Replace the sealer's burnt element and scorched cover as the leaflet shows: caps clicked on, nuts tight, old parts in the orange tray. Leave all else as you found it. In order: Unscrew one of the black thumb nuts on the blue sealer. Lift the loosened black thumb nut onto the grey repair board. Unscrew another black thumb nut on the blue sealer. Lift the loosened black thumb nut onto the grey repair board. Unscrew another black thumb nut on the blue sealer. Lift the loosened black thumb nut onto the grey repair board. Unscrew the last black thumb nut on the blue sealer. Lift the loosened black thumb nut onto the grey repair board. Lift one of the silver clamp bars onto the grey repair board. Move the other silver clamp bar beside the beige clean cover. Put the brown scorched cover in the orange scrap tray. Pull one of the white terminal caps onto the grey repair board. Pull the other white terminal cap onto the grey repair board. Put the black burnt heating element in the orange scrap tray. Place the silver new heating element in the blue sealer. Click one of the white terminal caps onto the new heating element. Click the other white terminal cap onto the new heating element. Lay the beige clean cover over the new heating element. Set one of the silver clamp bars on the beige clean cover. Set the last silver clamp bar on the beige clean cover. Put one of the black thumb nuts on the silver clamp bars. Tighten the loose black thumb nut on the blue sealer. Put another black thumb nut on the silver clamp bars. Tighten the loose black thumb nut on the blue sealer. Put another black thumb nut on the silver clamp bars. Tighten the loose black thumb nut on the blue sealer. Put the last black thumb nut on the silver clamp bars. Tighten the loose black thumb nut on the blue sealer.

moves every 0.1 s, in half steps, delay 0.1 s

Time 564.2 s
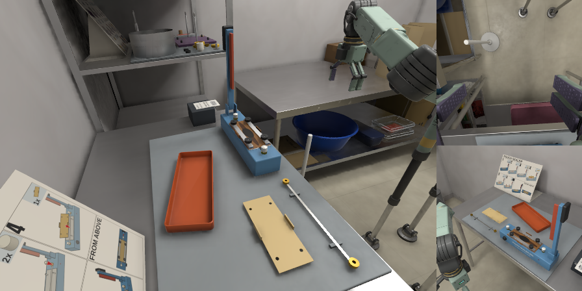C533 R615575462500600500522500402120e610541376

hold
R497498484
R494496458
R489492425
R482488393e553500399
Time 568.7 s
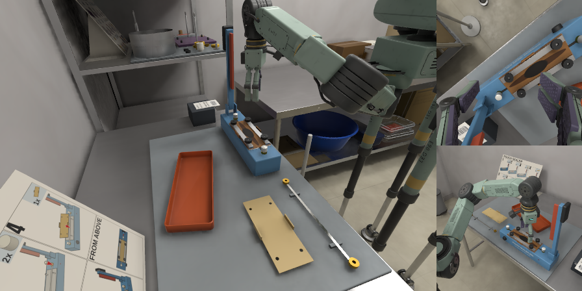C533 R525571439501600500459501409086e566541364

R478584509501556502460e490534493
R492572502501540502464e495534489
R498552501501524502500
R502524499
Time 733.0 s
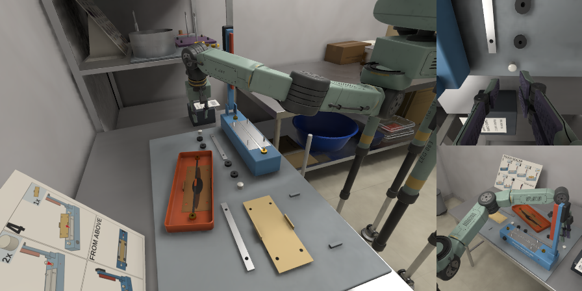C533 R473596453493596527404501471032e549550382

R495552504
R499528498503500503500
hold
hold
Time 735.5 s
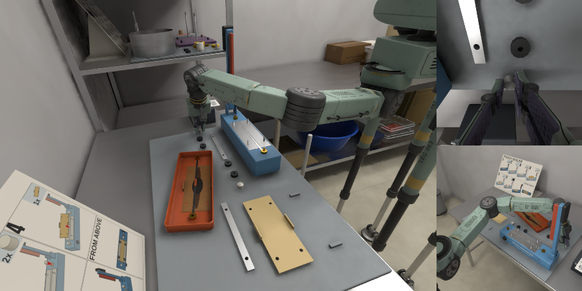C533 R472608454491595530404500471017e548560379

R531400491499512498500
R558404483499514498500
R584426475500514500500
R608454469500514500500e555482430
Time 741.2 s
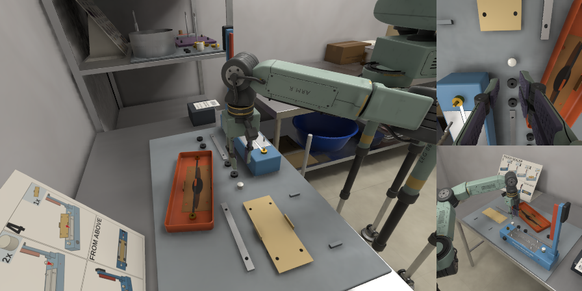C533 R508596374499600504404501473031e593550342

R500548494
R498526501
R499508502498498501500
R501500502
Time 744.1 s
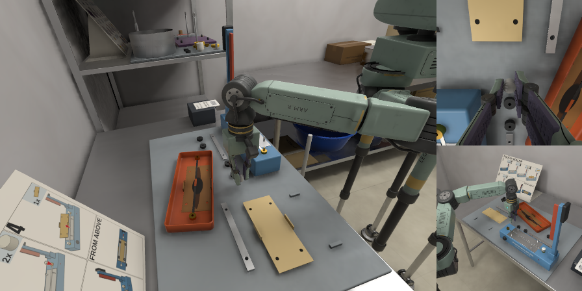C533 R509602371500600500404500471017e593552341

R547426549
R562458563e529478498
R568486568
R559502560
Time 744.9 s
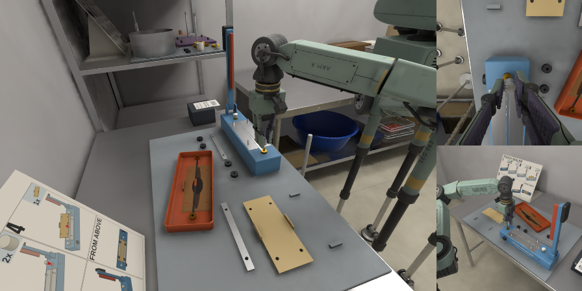C533 R528588391500600499404500471017e602542342

hold
hold
hold
R499506498
R501514498
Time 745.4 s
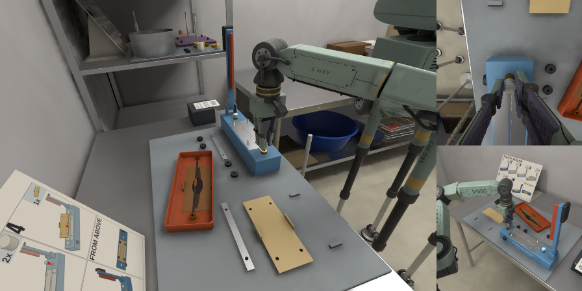C533 R528590391500600500404500471017e602543341

R502520499
R500518500
R500512500
hold
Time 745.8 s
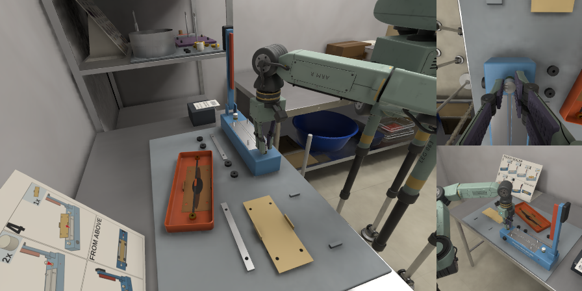C533 R529594391500600500404500471017e602545341

hold
R500510500
R500516500
hold
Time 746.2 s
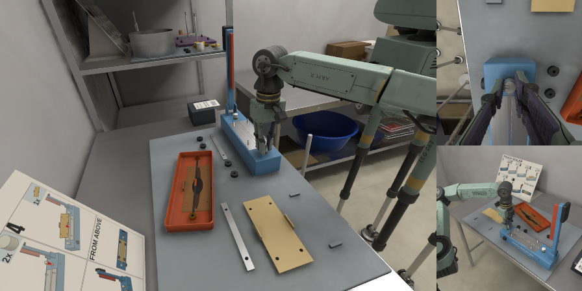C533 R529594391500600500404500471017e602545341

hold
R500506500
R500498500
R500496500
hold
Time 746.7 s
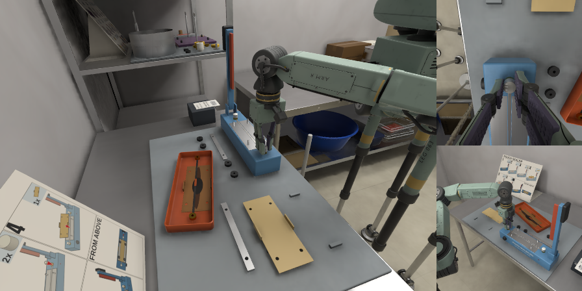C533 R528594391500600500404500471017e602545341

hold
R501496502501500502514
R500498500
hold
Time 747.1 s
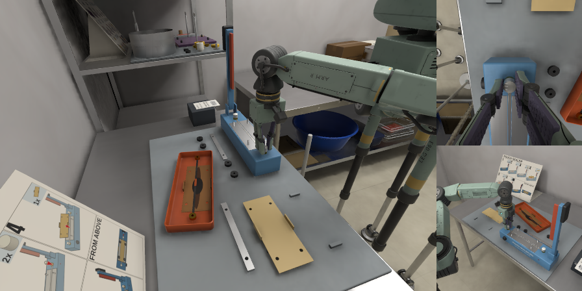C533 R528594391500600500404500471021e602545341

hold
hold
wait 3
R499476498
R497454490500500500487
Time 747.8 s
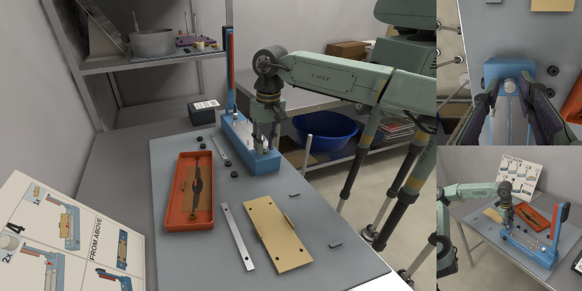C533 R528594391500600500404500471031e603545341

R491448461e507490502
R483460426e513500496
R476476395500498500500e516512491
R471492379
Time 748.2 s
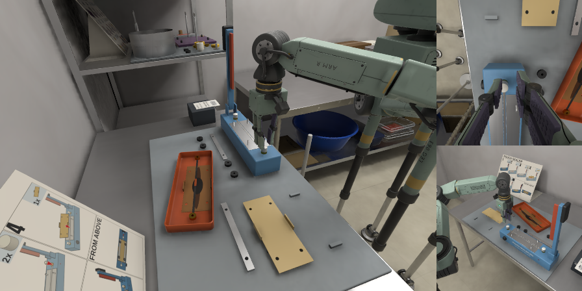C533 R526584383500600500404500471019e604543341

R469500372498500501500
R470500367
R470502369496500501500
R470508369
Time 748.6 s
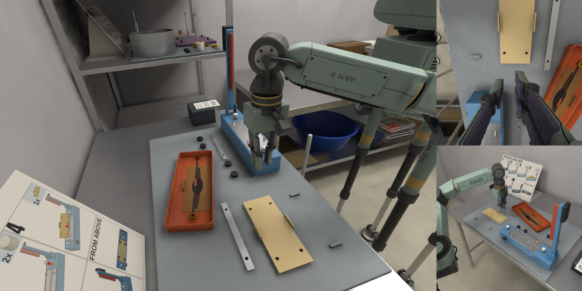C533 R519583353500600500404500471018e605546339

R474532391
R479558414
R486580446
R492590473
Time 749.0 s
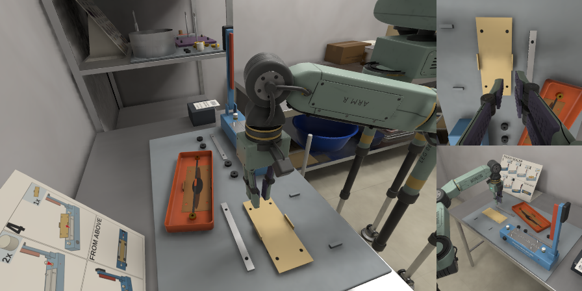C533 R515589333500600500404500471018e602550339

R496576493
R500554500
R501526502
R500508500
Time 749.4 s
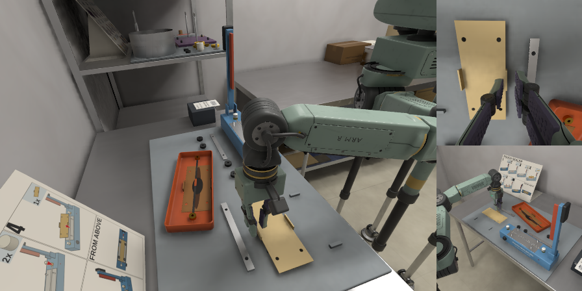C533 R514605329500600499404499471018e603558337

hold
hold
R502508506
R505516509502500499500
R504522505
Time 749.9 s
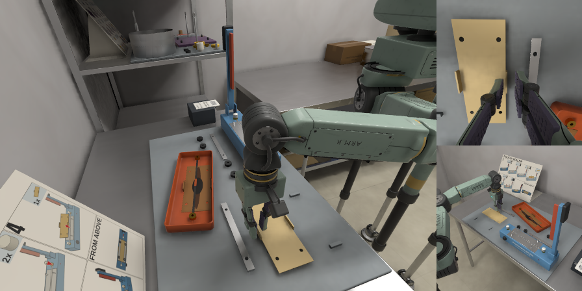C533 R514607330499600499404499471018e604559336

R502522501502500499500
R500514500
hold
R500500500
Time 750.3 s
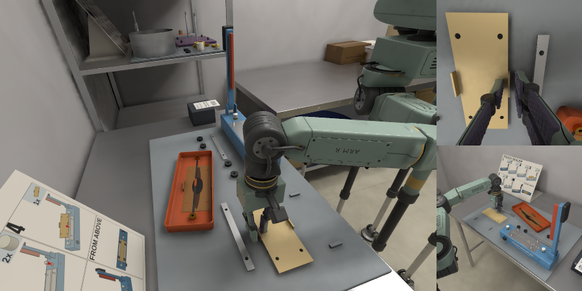C533 R515610330500600500404500471018e604560336

R500500500500500500482
hold
R500502500
hold
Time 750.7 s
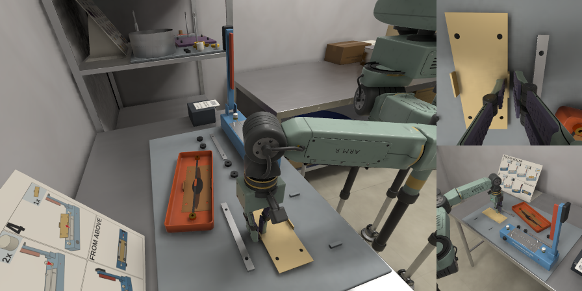C533 R515610330500600500404500471010e604560336

hold
R500500500
hold
hold
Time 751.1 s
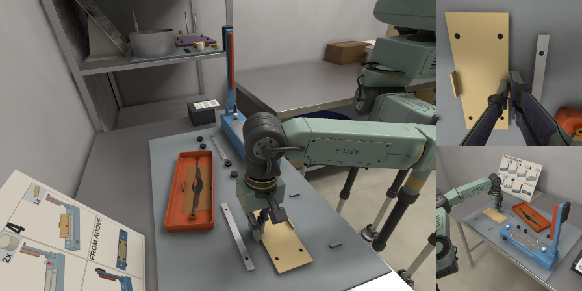C533 R515611330500600500404500471003e604561336

hold
hold
R501476502
R500448506e493484504
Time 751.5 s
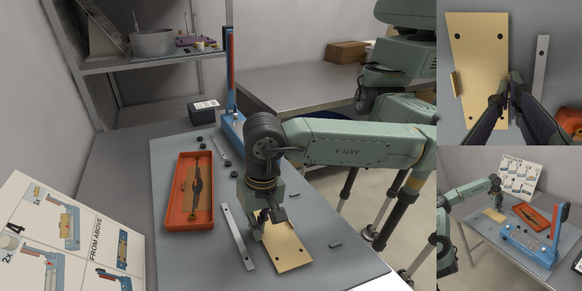C533 R515611330500600500404500471002e604561336

R498420521e490468509
R498408542
R496412572
R494428595
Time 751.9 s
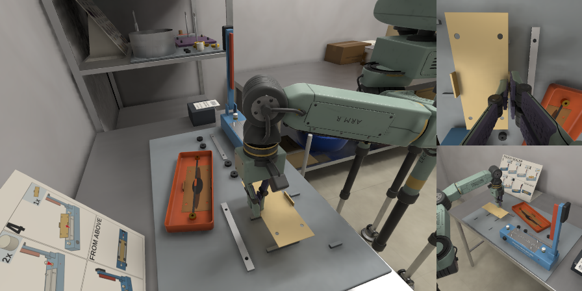C533 R514593337499600500404499470002e603554338

R492452609
R491466619
R490480624
R491490626
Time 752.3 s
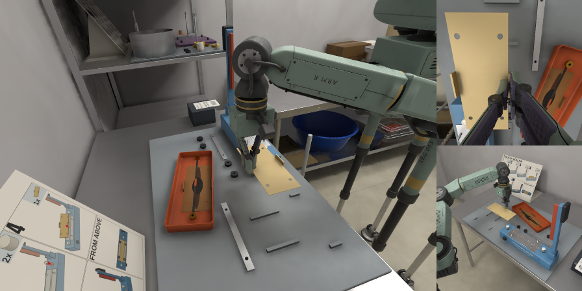C533 R513583361500600499404499471002e599546341

R493498625e458490521
R492500629e451490525
R491502628e448488530
R491506626e444486535
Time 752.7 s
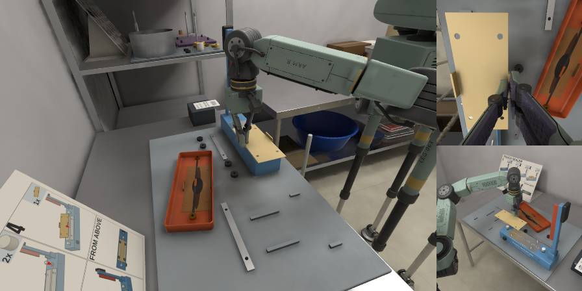C533 R511583388500600499404500471002e590543346

R492508621e444488537
R492510609e447492538
R494516587
R496522566
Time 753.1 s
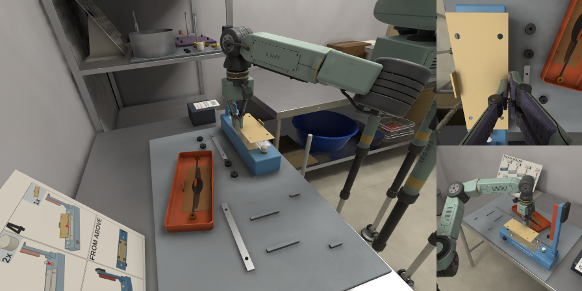C533 R509585412500600499404500471002e578540354

R498524536
R500524513
R499518502
hold
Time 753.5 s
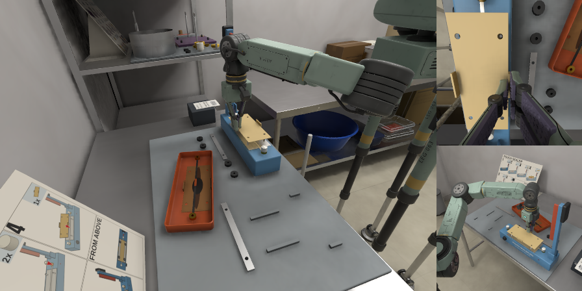C533 R509590419500600500404500471002e574540357

hold
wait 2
R501498498
R503500497499500498500
R502510499
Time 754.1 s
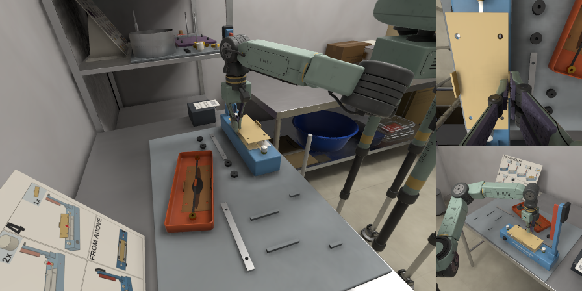C533 R509590419500600500404500471002e574541357

R500520500
R500528500
R500528500
R500518500
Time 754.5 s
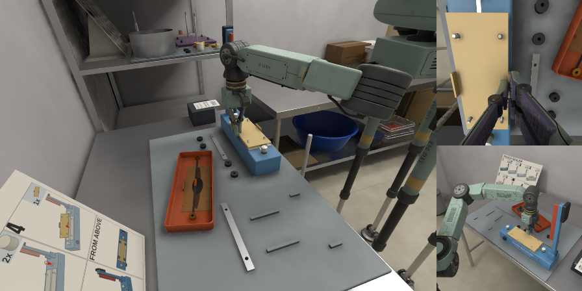C533 R509595419501600500404500471002e573543356

hold
hold
hold
R500502500500500500510
R500500500500500500508
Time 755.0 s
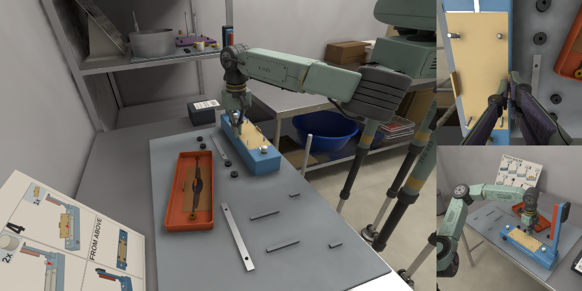C533 R509596419500600500404500471002e573543356

hold
hold
hold
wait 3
R501480496
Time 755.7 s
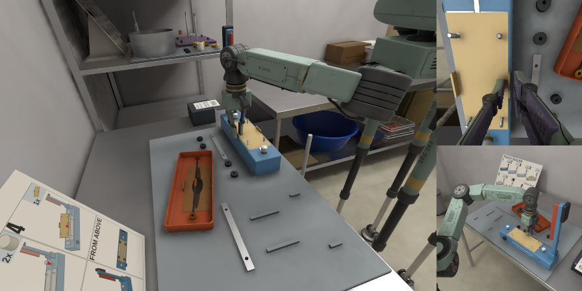C533 R509596419500600500404500471014e573543356

R500462487500500500514
R498460459
R496470428
R495482397e542510465
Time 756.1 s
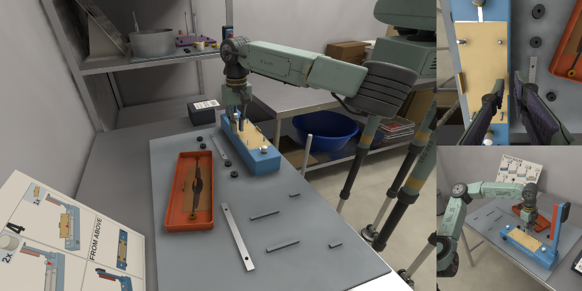C533 R509589413500600500404500471022e578541354

R496494385e543520462
R495500374
R495500376
R494500379
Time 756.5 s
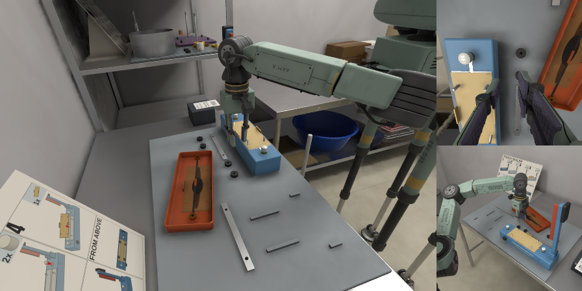C533 R508588391500600500404501471028e585544348

R493500377
R495500374
R496500378
R495500376
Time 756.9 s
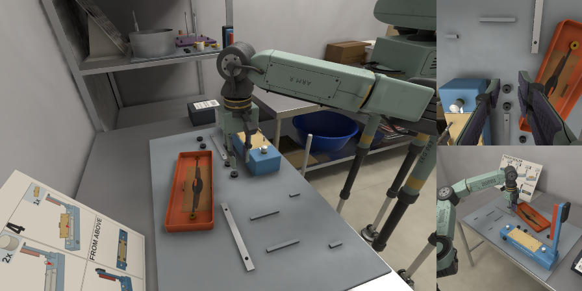C533 R507587365501600501404501471028e592546344

R493500377
R494504379
R493512383
R494532400
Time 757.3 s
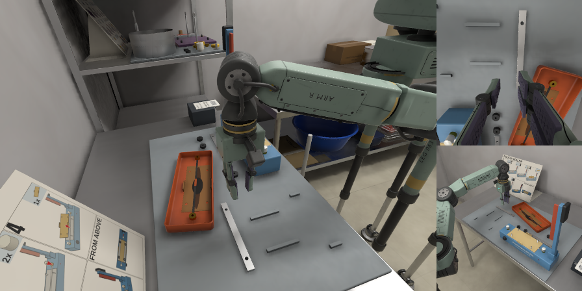C533 R506588339501600501404501471028e593548343

R494556423
R497574455
R498582480e508546485
R496568495
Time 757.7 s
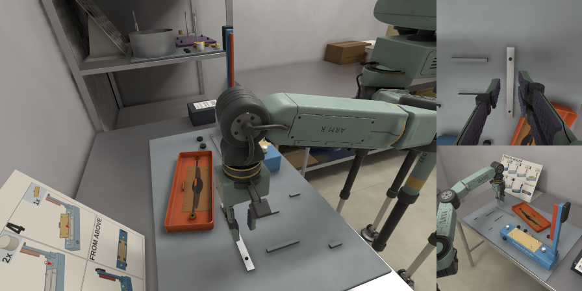C533 R505600321501600501404501471028e591557341

R498546499499500502500
R501522502
R500506500
hold
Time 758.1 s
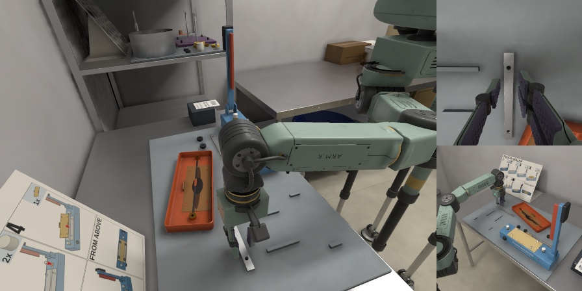C533 R505609321500600500404500471028e593560340

hold
R499516502
R501528504
R501524502
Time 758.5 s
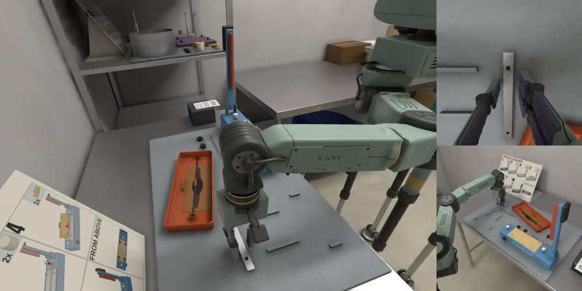C533 R505611321500600500404500471028e593560340

R500508500
hold
R500500500500500500472
hold
R500500500
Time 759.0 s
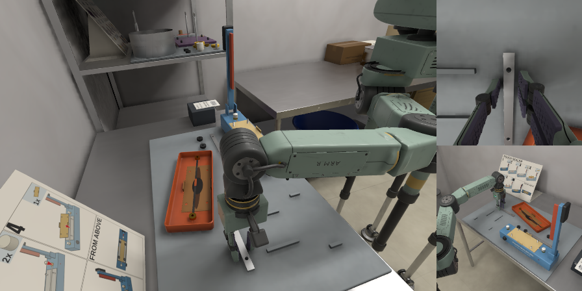C533 R505613321500600500404500471028e593562339

hold
hold
hold
hold
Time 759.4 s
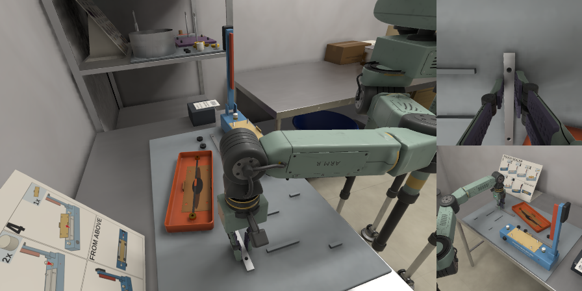C533 R505613321500600500404500471016e593562339

hold
hold
hold
R501474502
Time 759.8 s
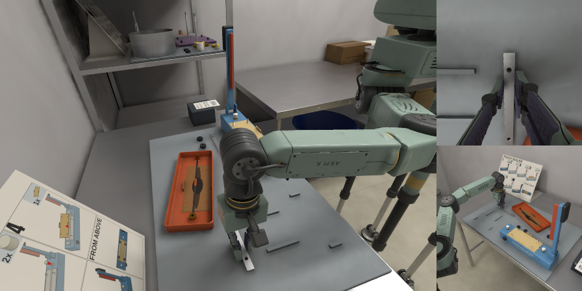C533 R505613321500600500404500471016e593562339

R502446506
R505414524
R511400545
R519404572
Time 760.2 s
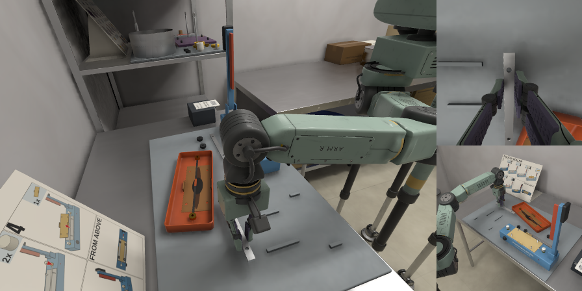C533 R506600325499600500404499471016e594554341

R526420597
R530446612
R533464622
R535478629e515488500
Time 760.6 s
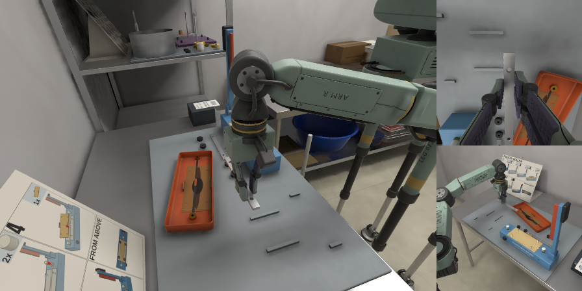C533 R511585346499600499404499471016e600545341

R535488629e507490502
R533496628
R534500630
R534502630
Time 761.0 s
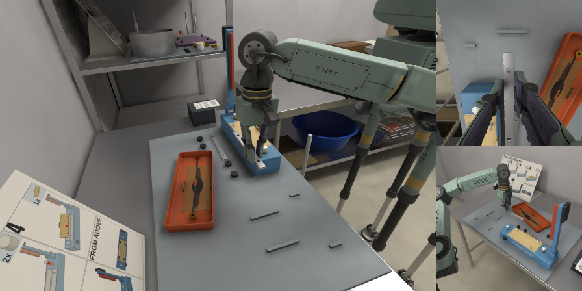C533 R518582370499600499404499471016e601543342

R534506632
R533508628e470484517
R531512622e464488519
R527516599
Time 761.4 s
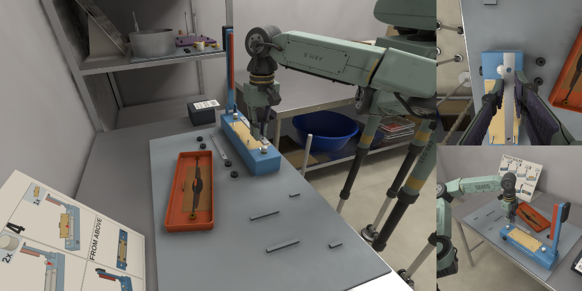C533 R525583397499600499404499471016e597538345

R519522572
R510528541
R503528518
R501518504
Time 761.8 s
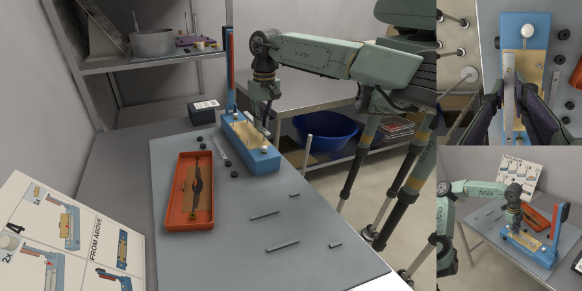C533 R529588413500600499404500471016e591537348

hold
hold
hold
R499508498
R499518498
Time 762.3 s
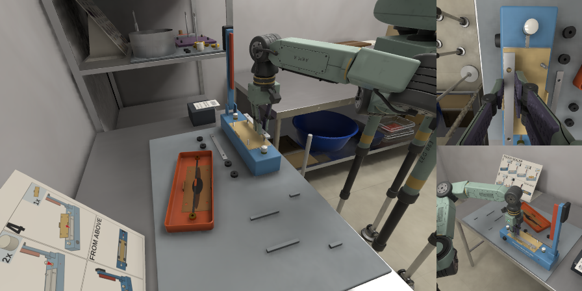C533 R529590413500600500404500471016e591538348

R499526498
R500528500
R500518500
hold
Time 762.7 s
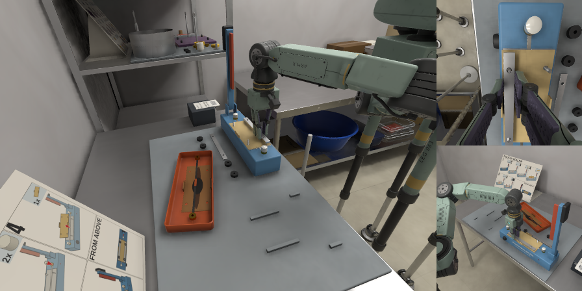C533 R529595413500600500404500471016e591539347

R500500500
hold
R500500500500502500513
hold
R500500500500500500500
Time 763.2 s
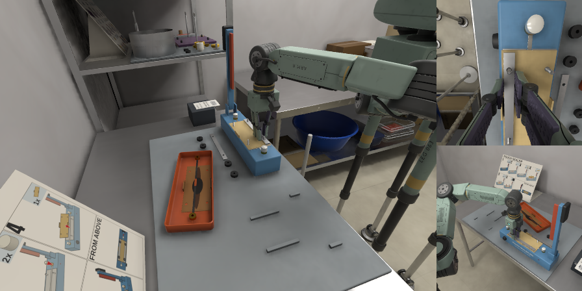C533 R529596413500600500404500471017e591540347

hold
hold
R494478502
R482458503
